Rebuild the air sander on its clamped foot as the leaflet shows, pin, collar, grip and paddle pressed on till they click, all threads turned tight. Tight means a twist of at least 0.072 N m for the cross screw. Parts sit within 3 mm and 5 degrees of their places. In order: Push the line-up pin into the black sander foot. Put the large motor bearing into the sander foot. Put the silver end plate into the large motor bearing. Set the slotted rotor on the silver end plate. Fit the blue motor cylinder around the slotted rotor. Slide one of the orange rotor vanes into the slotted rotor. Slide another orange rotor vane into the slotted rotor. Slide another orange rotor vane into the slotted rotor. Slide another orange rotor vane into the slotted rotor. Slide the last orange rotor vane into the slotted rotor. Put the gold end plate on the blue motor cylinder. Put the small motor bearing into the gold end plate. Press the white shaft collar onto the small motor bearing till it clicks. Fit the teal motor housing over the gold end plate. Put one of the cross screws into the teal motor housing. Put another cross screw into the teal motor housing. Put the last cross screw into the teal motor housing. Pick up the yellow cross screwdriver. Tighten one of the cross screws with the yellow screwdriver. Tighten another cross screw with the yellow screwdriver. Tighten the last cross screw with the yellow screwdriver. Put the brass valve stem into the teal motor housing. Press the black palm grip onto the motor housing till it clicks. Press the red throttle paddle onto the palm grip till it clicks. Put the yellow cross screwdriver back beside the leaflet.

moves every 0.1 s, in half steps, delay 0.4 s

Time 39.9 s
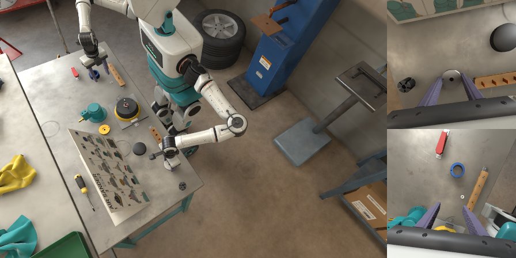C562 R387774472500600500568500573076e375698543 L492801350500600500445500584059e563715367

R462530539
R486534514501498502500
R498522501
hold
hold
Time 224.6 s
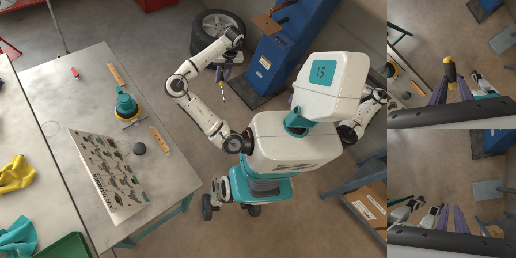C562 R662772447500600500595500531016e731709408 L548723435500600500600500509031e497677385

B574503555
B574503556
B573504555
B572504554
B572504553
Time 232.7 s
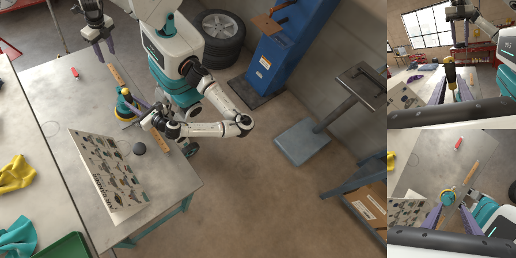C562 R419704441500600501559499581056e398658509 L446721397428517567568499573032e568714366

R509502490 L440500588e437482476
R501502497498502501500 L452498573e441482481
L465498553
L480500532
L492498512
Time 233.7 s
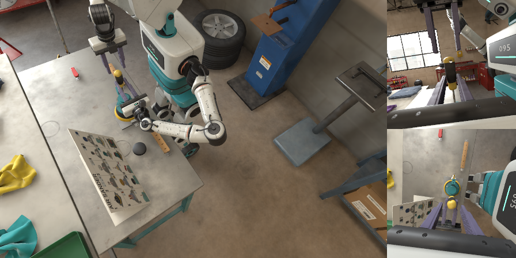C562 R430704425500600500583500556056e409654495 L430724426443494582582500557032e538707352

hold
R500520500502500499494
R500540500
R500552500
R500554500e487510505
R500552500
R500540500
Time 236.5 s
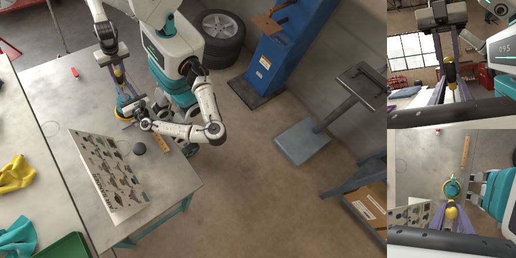C562 R431720425500600500583500556033e404658495 L430724425443494582582500557032e538707353

L552500425
L542500442
L528500461
L513500480
hold
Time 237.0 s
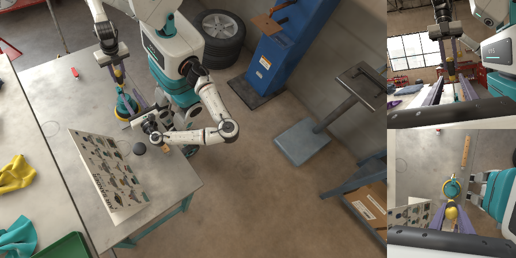C562 R431720425500600501582500557033e404658495 L443724407443494582582500557048e552710357

hold
hold
R500500506500480500500
R503502514500458500500
R503504525500434500500
R506504532500412500500e472518516
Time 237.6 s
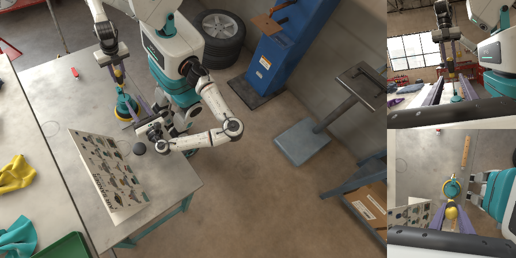C562 R431720425500600501582500557033e404658495 L448724400444494582583500556048e557711360

R507504538500400500500e468522517
R507506540500394500500e467528515
R506510536502390499500e469534508
R504514533502390499500e471538503
R504524526502390499500e471542497
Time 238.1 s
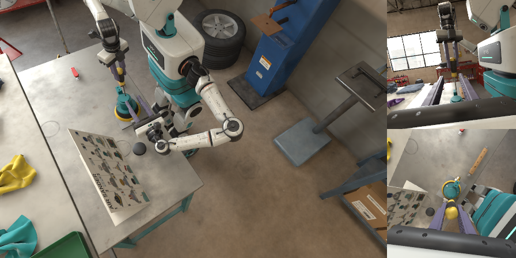C562 R431721430499600500546500589033e399662497 L448724400444494582583500556048e557711360

R503534518500390500500e473548491
R501548508501390502500e476554484
R498558501501392502500e479558480
R499558498502398499500e482556481
R499552498502408499500
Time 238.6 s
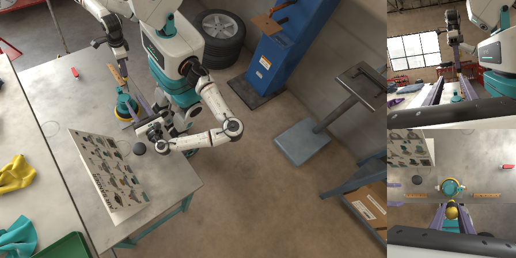C562 R433725439500600500447500585033e390671500 L448724400444494582583500556048e557711360

R497538499500430500500
R500526500498454501500
R500514500498478501500
R500506500
hold
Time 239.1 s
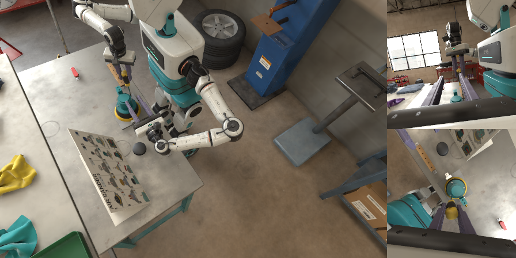C562 R433739440500600500400500502033e385687495 L448724400444494582583500556048e557711360

R500500500500500500500
hold
hold
R500502500
R500506500502500499500
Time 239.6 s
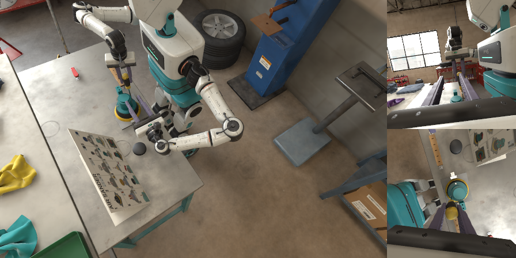C562 R433743440500600500402500481033e384691495 L448724400444494582583500556048e557711360

R500508500
R500506500
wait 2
R500500500
R500494500
hold
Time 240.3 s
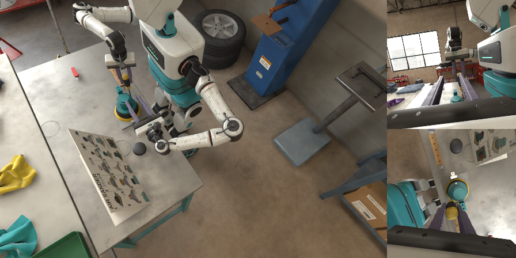C562 R433744440500600500402500481033e383691495 L448724400444494582583500556048e557711360

R501496497
hold
hold
hold
R500502500
R500504500
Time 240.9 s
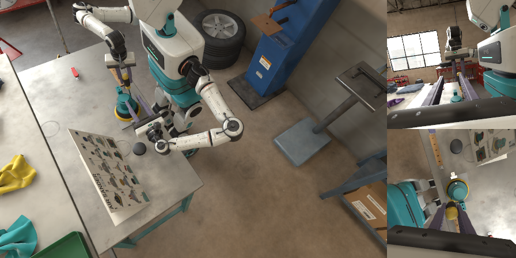C562 R433743439500600500402500481033e384691494 L448724400444494582583500556048e557711360

R500506500
R500506500
R500504500498500501500
hold
hold
hold
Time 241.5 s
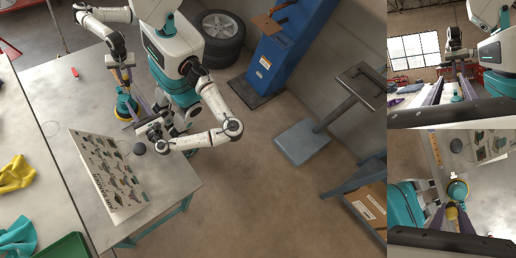C562 R433744440500600501402500481033e384691494 L448724400444494582583500556048e557711360

R499498498
R499494498
R499494503
R499496507
hold
hold
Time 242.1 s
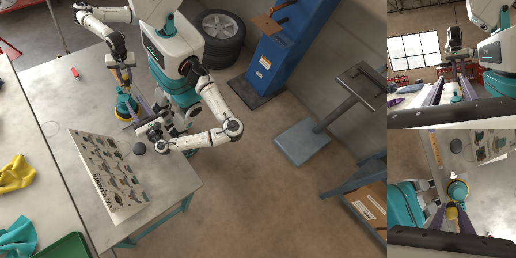C562 R433744439500600500402500481033e384691494 L448724400444494582583500556048e557711360

hold
R500502500
R500506500
R500508500
R500508500
R500510500
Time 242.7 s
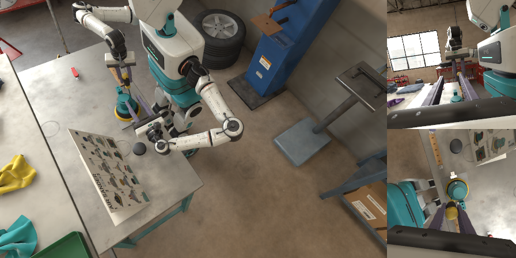C562 R433743440500600500402500481033e383691495 L448724400444494582583500556048e557711360

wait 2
R500504500
R500498500
R501498497
hold
R501498497 L500500500
hold
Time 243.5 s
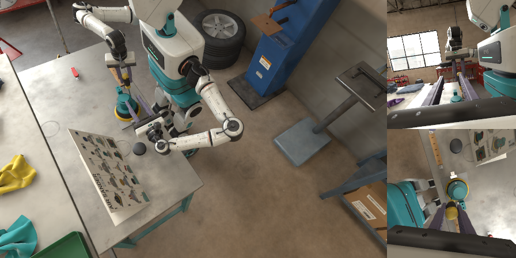C562 R433743440500600500402500481033e383691495 L448724400444494582583500556048e557711360

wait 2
R500502500
R498506501
R498508501
R500506500
hold
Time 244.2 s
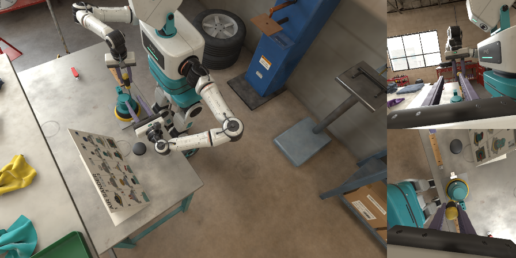C562 R433743440500600500402500481033e384691494 L448724400444494582583500556048e557711360

hold
R500506500500532500500e503488503
R501508502500564500500
R501508502500586500500
R501508502500600500500
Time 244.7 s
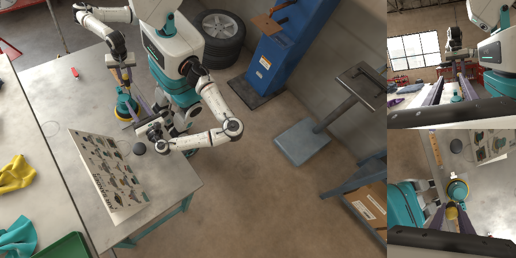C562 R433744440500600500402500481033e383692495 L448724400444494582583500556048e557711360

R502508499500606500500e507472508
R502508499500606500500e507472508
R502508499500606500500e507472508
R500508500500606500500e508472510
R500508500500606500500e510472509
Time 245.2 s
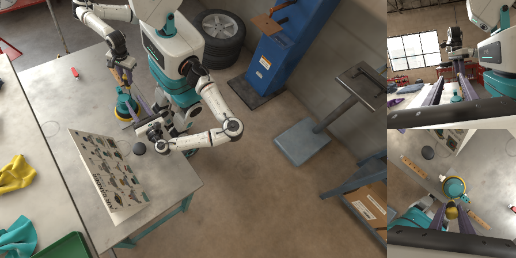C562 R433744440500600500413500549033e384687496 L448724400444494582583500556048e557711360

R500508500500606500500e512472508
R502506499500606500500e514470507
R502506499500606500500
R502506499500606500500
R502506499500604500500e517466506
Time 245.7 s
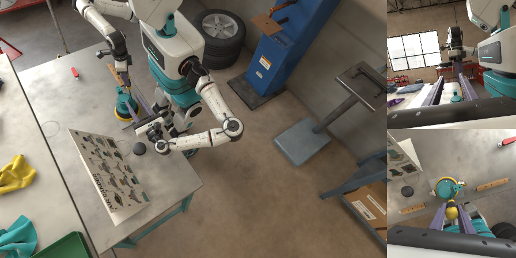C562 R434744440500600500495500600033e387679499 L448724400444494582583500556048e557711360

R500506500500592500500
R500506500500574500500
R500506500500544500500
hold
hold
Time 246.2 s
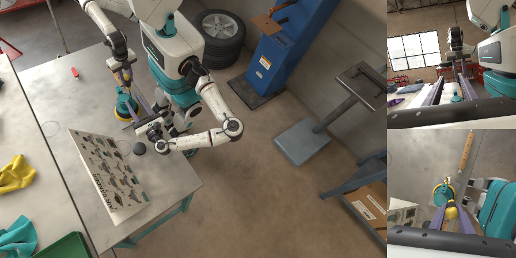C562 R434744440500600500580500560033e391670501 L448724400444494582583500556048e557711360

hold
R500504500502532499500
R499504498502564499500e519476503
R500504500500586500500
R500504500501600502500
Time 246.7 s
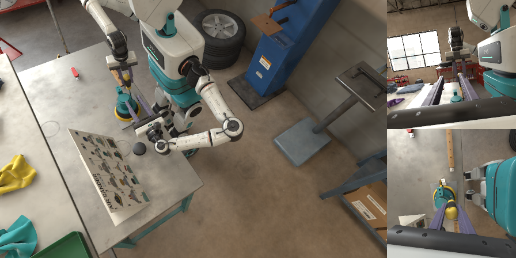C562 R434744440500600500593500536033e392667502 L448724400444494582583500556048e557711360

R500504500501606502500
R499504498500606500500
R500504500500606500500e539462506
R498504501500608500500
R500504500500606500500
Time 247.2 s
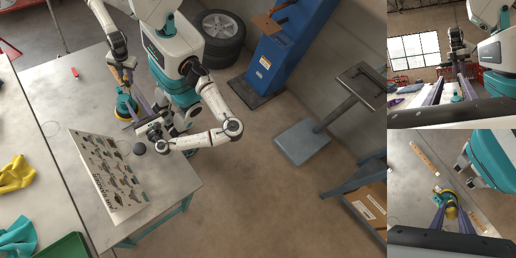C562 R434744439500600500594500467033e397661503 L448724400444494582583500556048e557711360

R500504500500606500500
R500504500500606500500e554464500
R500504500500604500500
R500504500500594500500
R500504500500576500500
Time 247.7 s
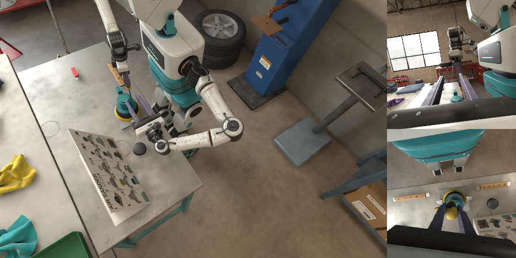C562 R433744439500600500522500402033e407651505 L448724400444494582583500556048e557711360

R500504500500544500500
hold
hold
R500500500500498500500
R500496500500490500500
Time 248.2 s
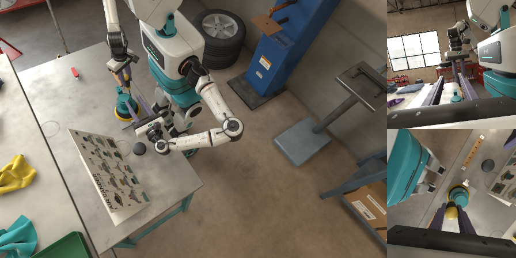C562 R433744440500600500442500419033e420643505 L448724400444494582583500556048e557711360

R500494500500462500500
R502496499500432500500
R502500499500410500500
R501500497500394500500
R502500499500388500500
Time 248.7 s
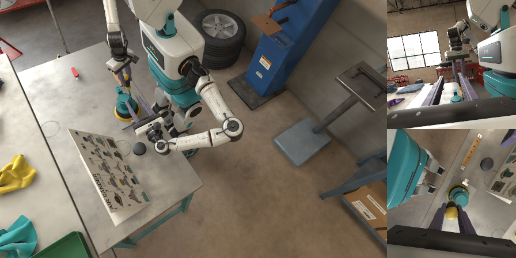C562 R433744440500600500445500416033e420643506 L448724400444494582583500556048e557711359

R502500499500388500500
R500500500500388500500e459536495
R500500500500386500500
R503500501500386500500
R503500501502386499500
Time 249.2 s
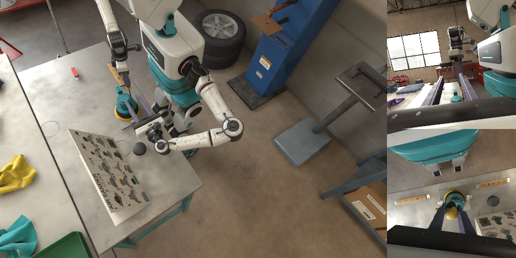C562 R434744439500600500536500407033e408651505 L448724400444494582583500556048e557711360

R501500502502388499500e470536490
R501500502500388500500
R501500502500386500500
R501500502500386500500e477536492
R501500502500388500500
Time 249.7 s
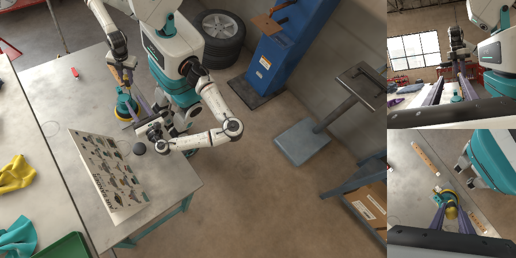C562 R434744439500600500599500488033e397662503 L448724400444494582583500556048e557711360

R501500502502388499500
R499500503502386499500e483534490
R498500501500386500500
R498500501500386500500
R498500501502386499500e489532489
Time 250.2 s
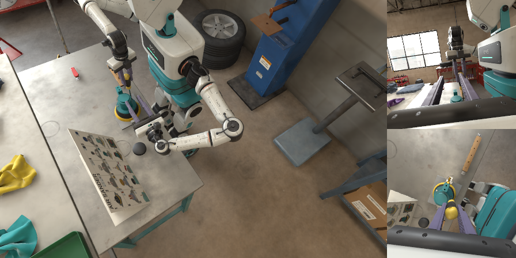C562 R434744440499600500557500582033e390671501 L448724400444494582583500556048e557711360

R497500499500386500500
R500500500500390500500
R500500500501402502500
R499500498501420502500e497516493
R500500500500454500500
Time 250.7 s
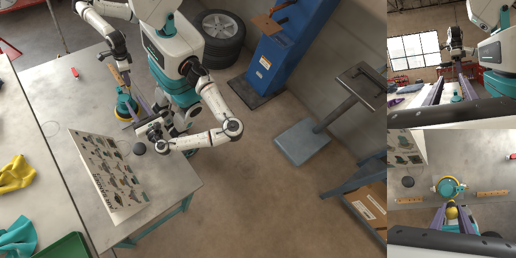C562 R433744440500600500454500589033e386681498 L448724400444494582583500556048e557711360

R498500501500484500500
hold
R500500500
hold
R500504500
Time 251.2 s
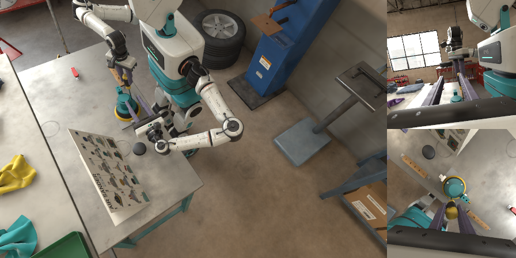C562 R433744440500600500407500538033e384687496 L448724400444494582583500556048e557711360

R500506500500506500500
R500506500500534500500
R501504502500566500500
R501504502500592500500
R503504501500608500500e510468509
R502504499500614500500
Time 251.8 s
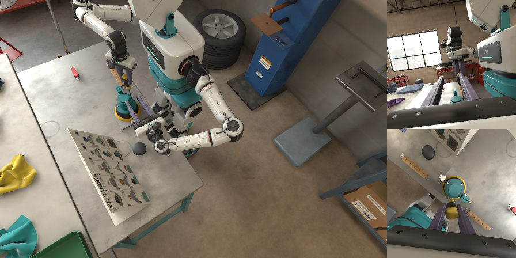C562 R433744440500600500409500542033e384688496 L448724400444494582583500556048e557711360

R502504499500614500500
R500504500500616500500e514466507
R500504500500616500500
R502504499500614500500
R502504499500614500500e520462507
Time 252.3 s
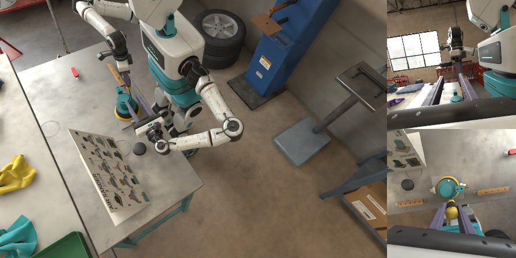C562 R434744440500600500480500598033e386681498 L448724400444494582583500556048e557711360

R499504498502616499500
R499504498500616500500
R500504500501614502500e526460507
R500504500501614502500
R500504500500616500500
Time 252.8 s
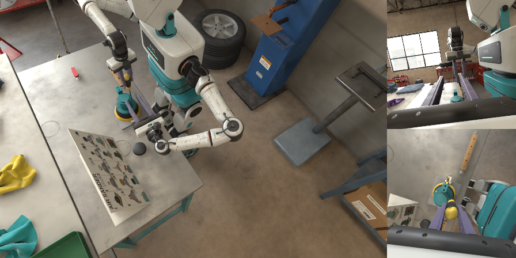C562 R434744440500600500578500563033e390672501 L448724400444494582583500556048e557711360

R499504498500616500500e535458507
R499504498502614499500
R500504500500614500500
R500504500501614502500
R498504501500614500500e551460503
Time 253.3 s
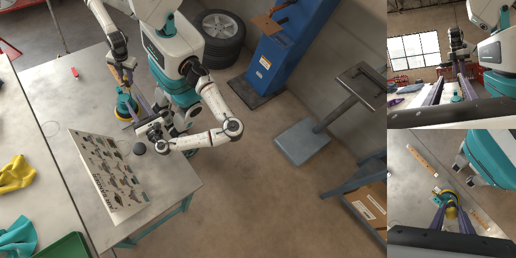C562 R434744440500600500591500460033e396662503 L448724400444494582583500556048e557711360

R498504501500616500500
R501504502500612500500
R501504502501600502500
R500504500501582502500
R498504501500548500500
